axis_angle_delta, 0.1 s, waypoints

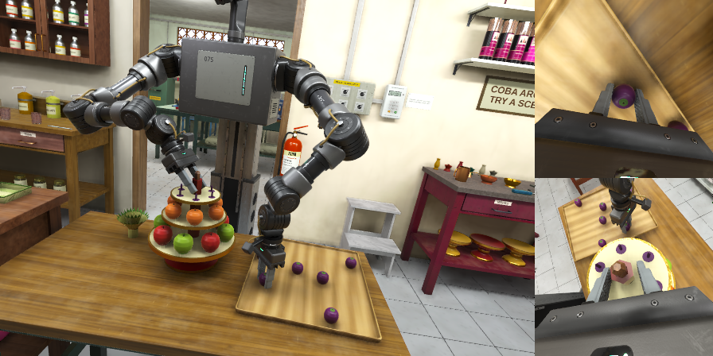R 383 46 253, 5 67 -74, 100 -8 0, 45. L 426 304 23, 0 0 -100, -72 -69 0, 36. Base. Camera 1208 440 578, -94 -20 -29, -25 96 13

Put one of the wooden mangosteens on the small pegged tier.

right position: 0.0 -4.1 5.0; rotation: 0.31 0.48 -0.82 0.3
left position: 0.3 -1.0 7.0; rotation: 0.19 -0.12 0.97 0.9; gripper: 0.0
base: 0.1 0.0 0.0
